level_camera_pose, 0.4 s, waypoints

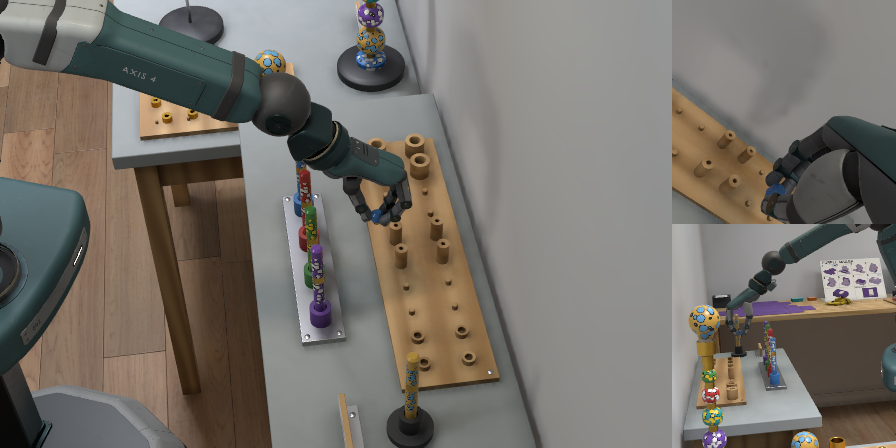R 26 1076 1030, 1 100 -1, 100 -1 2, 7, tips 15 36 124, 24 58 125, 6 58 126. Base. Camera 1210, -2 73 68, 100 2 0
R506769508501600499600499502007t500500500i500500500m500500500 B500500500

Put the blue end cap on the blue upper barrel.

R488760532500600500598500521000t500511496i499494498m500492497
